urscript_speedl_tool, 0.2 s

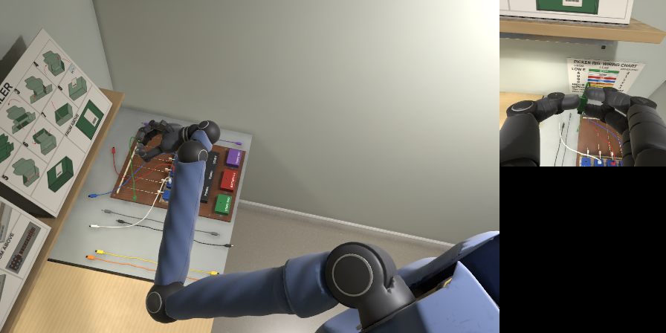R -240 1114 795, -87 48 11, 13 1 99, 6, tips 0 -15 158, 15 12 160, -15 13 160. Base. Camera 1557, 10 83 55, 99 -12 0

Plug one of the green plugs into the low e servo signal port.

speedl(in_tool([0.000, 0.000, 0.000, 0.00, 0.00, 0.00]), a=5)
rq_move(255)
set_thumb([0.000, 0.000, 0.000])
set_index([0.000, 0.000, 0.000])
set_middle([0.000, 0.000, 0.000])
set_base([0.000, 0.000, 0.00])
